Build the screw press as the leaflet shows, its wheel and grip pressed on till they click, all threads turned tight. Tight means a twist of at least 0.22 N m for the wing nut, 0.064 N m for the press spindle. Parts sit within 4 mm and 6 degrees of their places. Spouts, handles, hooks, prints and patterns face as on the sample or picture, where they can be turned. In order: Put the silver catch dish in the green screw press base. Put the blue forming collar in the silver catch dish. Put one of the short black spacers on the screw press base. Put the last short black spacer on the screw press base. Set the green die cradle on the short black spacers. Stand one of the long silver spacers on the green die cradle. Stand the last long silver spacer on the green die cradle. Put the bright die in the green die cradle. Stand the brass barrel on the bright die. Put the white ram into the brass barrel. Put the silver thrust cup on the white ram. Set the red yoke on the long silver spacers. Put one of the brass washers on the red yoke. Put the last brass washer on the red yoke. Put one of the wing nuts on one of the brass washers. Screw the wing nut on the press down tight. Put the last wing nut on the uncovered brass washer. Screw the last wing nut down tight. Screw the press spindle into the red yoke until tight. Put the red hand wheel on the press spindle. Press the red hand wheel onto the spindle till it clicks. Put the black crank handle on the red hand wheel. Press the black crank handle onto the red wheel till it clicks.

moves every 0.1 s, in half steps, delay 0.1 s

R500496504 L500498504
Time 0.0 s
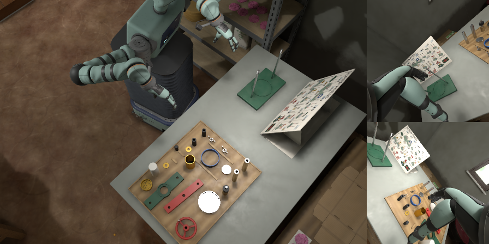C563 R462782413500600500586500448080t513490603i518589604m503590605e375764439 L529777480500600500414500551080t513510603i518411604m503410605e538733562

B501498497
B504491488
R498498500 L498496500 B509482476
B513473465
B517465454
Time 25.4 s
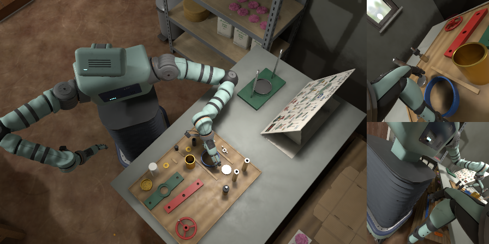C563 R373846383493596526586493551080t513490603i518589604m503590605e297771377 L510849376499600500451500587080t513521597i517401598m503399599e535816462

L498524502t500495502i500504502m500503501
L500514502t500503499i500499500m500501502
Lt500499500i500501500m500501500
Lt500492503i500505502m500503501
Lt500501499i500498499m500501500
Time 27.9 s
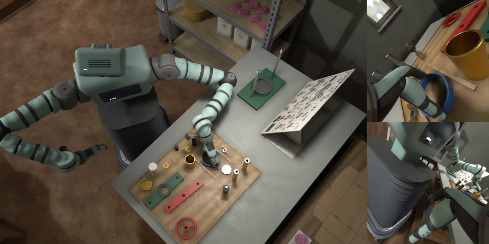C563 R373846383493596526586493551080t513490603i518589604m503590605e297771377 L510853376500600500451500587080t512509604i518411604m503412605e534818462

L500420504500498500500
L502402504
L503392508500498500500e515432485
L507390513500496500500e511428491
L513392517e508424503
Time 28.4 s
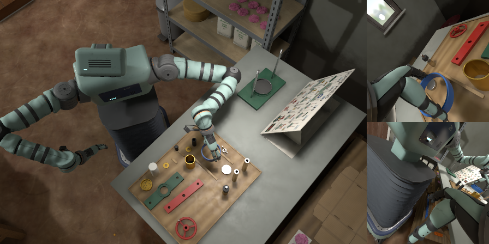C563 R373846383493596526586493551080t513490603i518589604m503590605e297771377 L510832377500600500450500586080t513509604i518411604m503412605e538804459

L516392523500498500500e503422512
L521398532500496500500e501426530
Re502500498 L530404543e496436544
L539418556500496500500e494468550
Re506496497 L548432566e498512544
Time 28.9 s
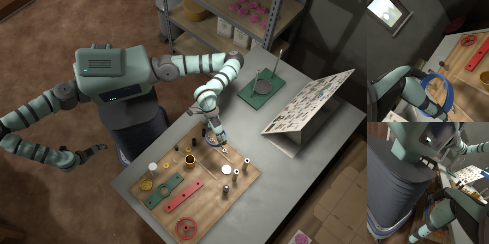C563 R373846383493596526585493551080t513490603i518589604m503590605e297771377 L516804384501600500447501585080t513509604i518411604m503412605e538783466

L556444577502498500500e501540536
Re500506498 L559456581502496500500e499548532
L559456583
L557456583502496498500
L555452583502494498500t499483503m501508501e492498545
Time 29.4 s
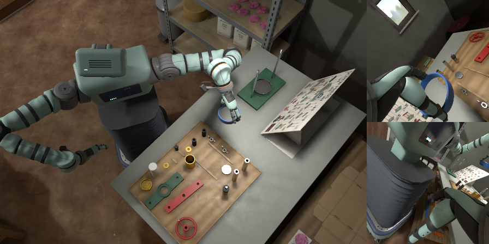C563 R373846383493596526586493551080t513490603i518589604m503590605e297771377 L530789404500600499445501584080t513509604i517411604m503412605e538792477

L555454585e489486553
Re504500496 L555454585502496498500e485480555
Re504502496 L555454585e483476553
L555454583502496500500e482474551
L555452583502494500500e482470545
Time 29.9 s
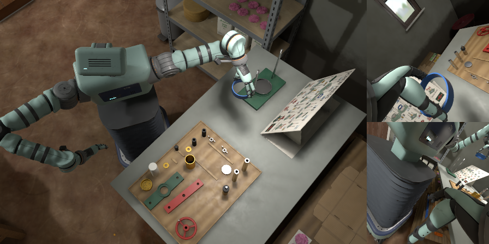C563 R373846383493596526585493551080t513490603i518589604m503590605e297771377 L545776426500600499443501582080t512509604i518411604m504412606e534790491

L553452583502494498500e483466539
L553450587e481462538
L555450587502496498500e479460534
L555450583502494498500e482454523
L553448581e483452515
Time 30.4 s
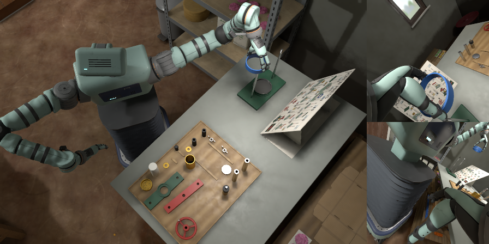C563 R373846383493596526585493551080t513490603i518589604m503590605e297771377 L560763448500600499441501581080t512509604i518411604m504412606e529780502

L555446581502494498500
L557440579502494498500
L556448573502494498500
L549494556502494498500t501484503i499512503
L541542540502494498500
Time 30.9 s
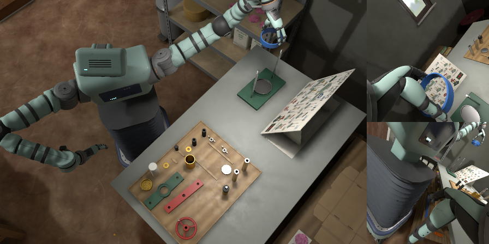C563 R373846383493596526586493551080t513490603i518589604m503590605e297771377 L575748468500600499439501579080t512509604i518411604m504412606e527765500

L526576526502494498500e503564534
L513598515502494500500e493580554
L505606508
L502606504500496500500
L500606502
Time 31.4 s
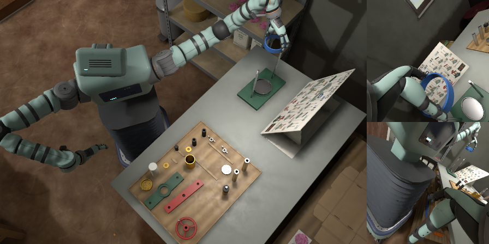C563 R373846383493596526586493551080t513490603i518589604m503590605e297771377 L582770474500600500436500577080t512509604i518412604m504413606e526782507

L500606504500498500500e489596513
L500604504500496500500e488596501
L500604504e484592497
L500604504e481590490
L498604504500498502500e477590484
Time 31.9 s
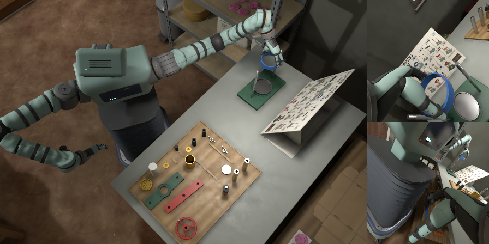C563 R373846383493596526586493551080t513490603i518589604m503590605e297771377 L583800474501600500433500575080t513509604i518412604m504413606e523809511

L498602502500496500500e474588478
L500600500500496500500e472584471
L498600502e471578465
L498596502500498500500e469572463
L498580502e473558466
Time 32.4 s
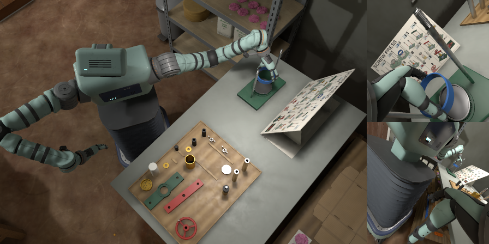C563 R373846383493596526586493551080t513490603i518589604m503590605e297771377 L583832474500600500432500573080t513509604i518412604m504413606e513836502

L498562502500498500500e479544470
L498540502
L498522502
L498508502
hold
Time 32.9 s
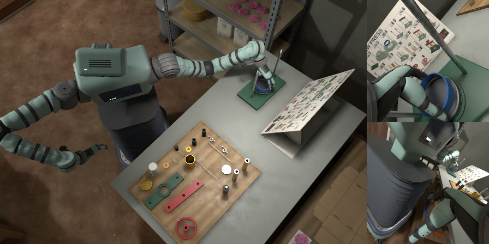C563 R373846383493596526586493551080t513490603i518589604m503590605e297771377 L583846474501600500431500572080t513509604i518412604m504413606e510843497

hold
hold
L500496500507500509500
L502496498515498515500
L502498500511498509500
L500500502504500502500
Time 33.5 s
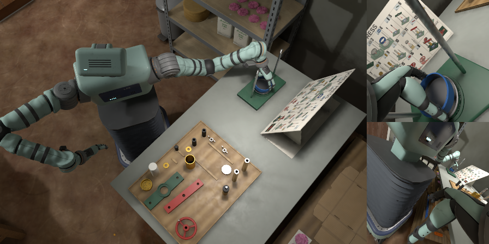C563 R373846383493596526586493551080t513490603i518589604m503590605e297771377 L583846474494600507430491571080t513509604i518412604m504413606e512840499

L500502500
L500504498
L500508498
L500512500
L496510504494500495500e489520485
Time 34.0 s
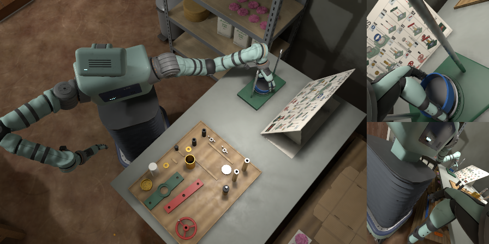C563 R373846383493596526586493551080t513490603i518589604m503590605e297771377 L583848473493599508431490571080t513509604i518412604m504413606e512840498

L494506505489500489500
L494504505489500489500
L495502506493500493500
L498500504496500496500t499484504
hold
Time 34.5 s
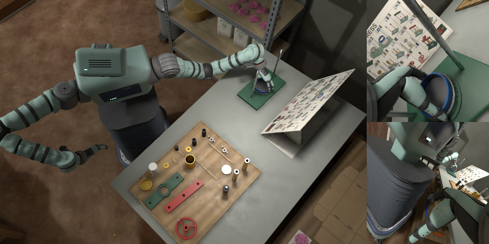C563 R373846383493596526586493551080t513490603i518589604m503590605e297771377 L583850474500600500430500572080t513510603i518412604m504413606e508846495

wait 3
L498496502t500488503i500508502m500505500
Lt500496501i500503501m500502500
L500494500t500501500i500499500m500499500
L500492500t500501500i500499500m500498500
L498482502t500501499i500498499m500498499
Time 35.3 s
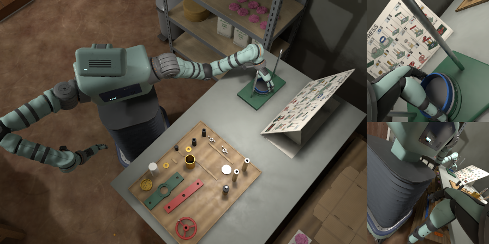C563 R373846383493596526586493551080t513490603i518589604m503590605e297771377 L583850474501600500430501572080t512511603i518411604m503412606e508846496

L498468502t500502499i500498499m500497499
L498444502498506502500t500506497i500493496m500494497
L498420502498512504500t500506497i500493496m500493497e534448529
L498404500495516506500t501505498i500495497m500495497e539432534
L498396500495518506500m500497498e539418538
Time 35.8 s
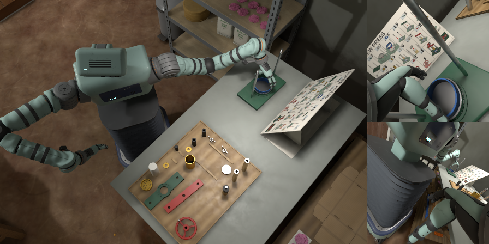C563 R373846383493596526586493551080t513490603i518589604m503590605e297771377 L583836474499600499435500576080t512518600i518405601m503405603e515834503

L496392498495520506500e535410535
L492390495494522505500t500499500e532406529
L487392491494522505500e528406521
L479398482495522508500e523410514
L463416467495522508500e513430511
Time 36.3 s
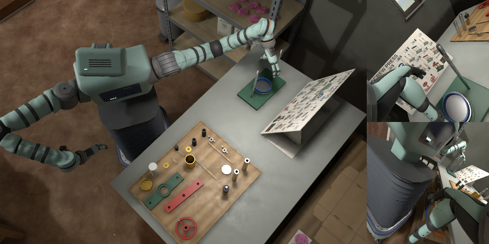C563 R373846383493596526585493551080t513490603i518589604m503590605e298771377 L581810472493600495450500586080t513518600i518404600m503403601e522814510

L446436451495522508500e507452507
L430450446497524508500e499468510
L420466445497524508500e497480510
L422494445495524510500e495502506
L432522450495522510500e496522500
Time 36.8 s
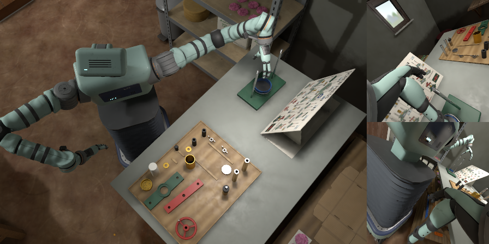C563 R373846383493596526585493551080t513490603i518589604m503590605e297771377 L564794458484599496472500596080t512517600i518404600m503403601e523801513

L457542466497520508500e496534496
L477550482497516506500e494540495
L490542495497510506500e497534494
L496522500498506504500
L498508502
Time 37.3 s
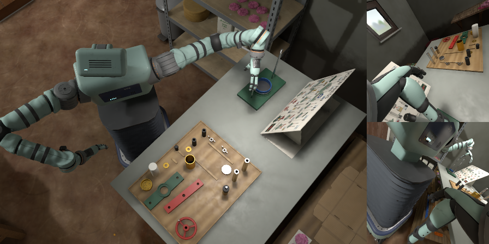C563 R373846383493596526586493551080t513490603i518589604m503590605e297771377 L556805451477597497486500599080t512517600i518404600m503403601e522809512

hold
hold
hold
R498492502 L498492502e497486508
R498480502498500500500e489504507 L496480504e492454525
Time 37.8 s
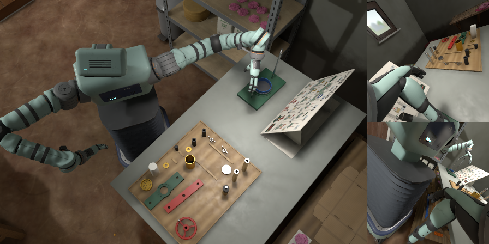C563 R373846383493596526586493551080t513490603i518589604m503590605e297770377 L556805451477597496487501599080t512517600i518404600m503403601e521808513

R498464504e485502513 L495464506e489426535
R496454504e487492513 L495452506498500498500e491418533
R498450502e491486513 L498448504e496424524
R498452500e495480512 L500452502e498430518
R500456500e497476510 L500456500e499434516
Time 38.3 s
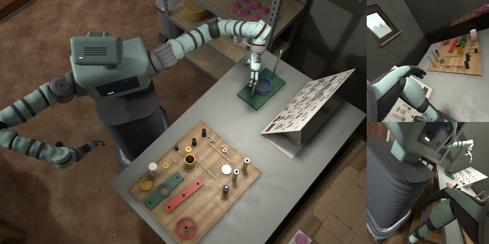C563 R373833383493597525585493551080t513490603i518589604m503590605e294767381 L555793452478597496487501599080t512517600i518404600m503403601e519787521

R500458502e499476510 L498456500e501438512
R498458502e499476510 L498456502e501442510
R498456500e497478510 L498454500500500500500e501442510
R498458500e499482510 L498456500e501446506
R498462500e499486510 L498460500e501448506
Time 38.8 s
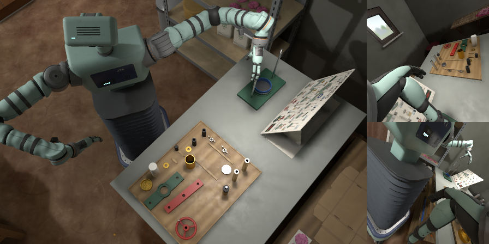C563 R373823383493596525586493551080t513490603i518589604m503590605e294762384 L555783452477597496487501599080t512517600i518404600m503403601e519774523

R498470500e501490508 L498468498e501452508
R500484502500500500500e499506506 L498482500502500500500e504468504
R500496502e500514504 L498494500e498486500
R498500500
R498496500500500500500 L500496500
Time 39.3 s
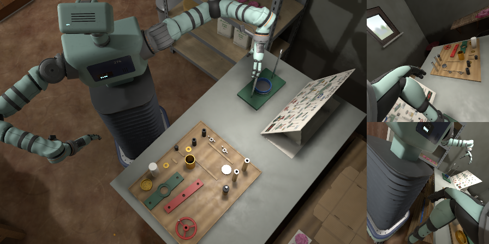C563 R373819383492596525586493551080t513490603i518589604m503590605e293762386 L555778451477597497487500599080t512517600i518404600m503403601e519763525

hold
hold
L486500497498502500500t500495502i500506503m500505503
L475506488498504502500t500490505i500511505m500511504
L460522476500508504500t500489505i500512505m500512504
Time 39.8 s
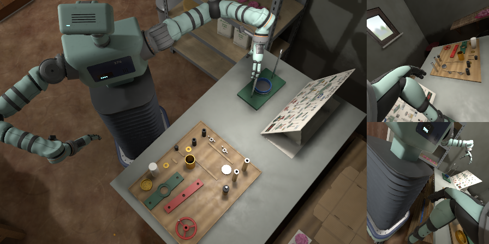C563 R373818383492596526586493551080t513490603i518589604m503590605e293761386 L554779450477597497488501599080t512516601i518406601m503405603e519764525

L445538465499512506500t500489503i500510503m500511502
L435550458499514508500t500489501i500508501m500511500
L430556454499514510500i500511500m500512500
L430558452499514510500t500491500i500512500m500512500
L430560450499514510500t500489500i500512500m500511500
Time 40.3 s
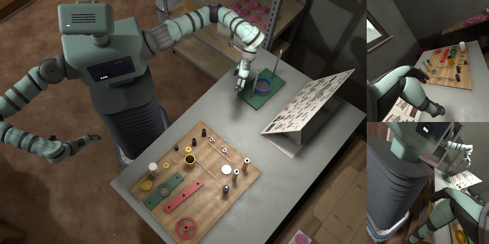C563 R373818383492596526586493551080t513490603i518589604m503590605e293761386 L538792439470595500500500600064t512500604i518423605m504424605e519769524

L432560446499514510500t500489500i500505500m500505500
L435558442499514508500t500497500i500505500m500504500
L437560442499514508500t500497500m500502500
L439562440499512508500i500502500m500501500
L441564443499512508500t501493500i500504500m500503500e517538447
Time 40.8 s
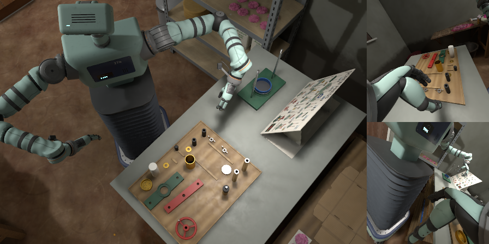C563 R373818383492596526586493551080t513490603i518589604m503590605e293761386 L518811422462592506514500599044t512490605i518433605m504433605e525777513

L443566445499512508500t501500500i500501500m500501500
L448570449499512508500t501494499i500504499m500503499
L456570456501510508500t500501500i500499500m500499500
L467564469501508506500i500498500m500499500
L479556482500508502500
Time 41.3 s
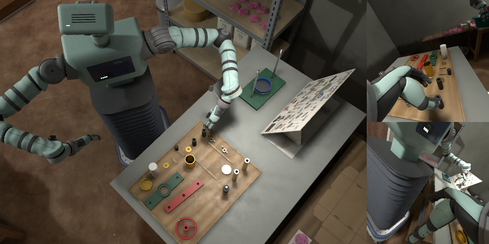C563 R373818383492596526586493551080t513490603i518589604m503590605e293761386 L506829410456589511524500597038t513486604i518435605m504434605e527787501

L491538491498506502500
L496522498
L498510502500500500500
hold
hold
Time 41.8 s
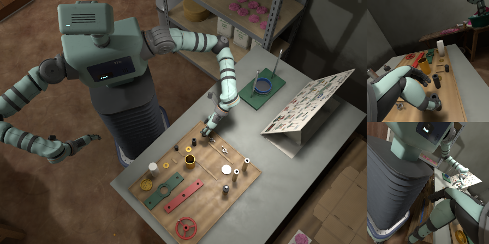C563 R373818383492596526586493551080t513490603i518589604m503590605e293761386 L504837408455588512527500596041t513488605i518433605m504433605e525794497

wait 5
L500508502t500499500i500502500m500502500
L500522502t500495500i500503500
L500536502t500498500i500502500
L498542502t500497500i500502500
L498534502500500500500t500491498i500506499m500503499
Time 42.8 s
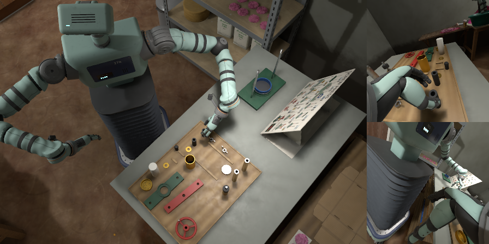C563 R373818383492596526586493551080t513490603i518589604m503590605e293761386 L504844408455588512527500596037t513485605i518436605m504435605e522799496

L498520500t500498500i500501500m500501500
L500508500500500500500t500493499i500505500m500503500
Lt500503501i500499501m500501501
hold
Li500498500
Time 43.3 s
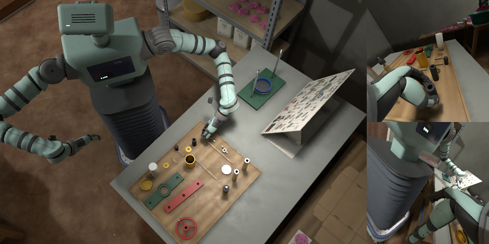C563 R373818383492596526586493551080t513490603i518589604m503590605e293761386 L504848408455588513527500596030t513481605i518439606m504438605e521800495

Lt500498500i500504500m500503500
Lt500494500i500506500m500506500
hold
Lt500495500i500506500m500506500
Lt500495500i500506500m500506500
Li500506500m500506500
